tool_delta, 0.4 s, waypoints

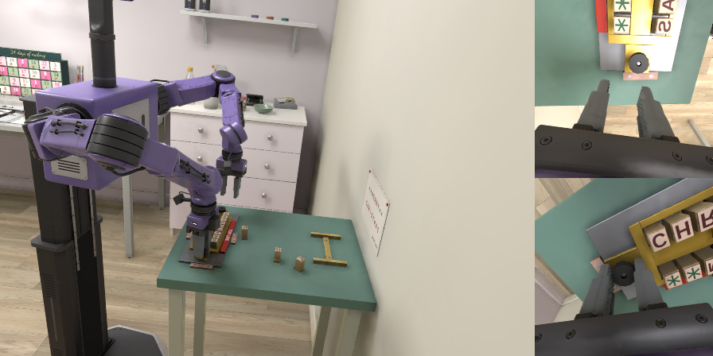R -125 628 967, 0 100 0, 35 0 94, 28. L -74 576 1259, 0 100 0, -97 0 26, 37. Base. Camera 666, 4 38 93, 100 -10 0

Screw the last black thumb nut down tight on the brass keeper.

R500500500501500607472 B500500500
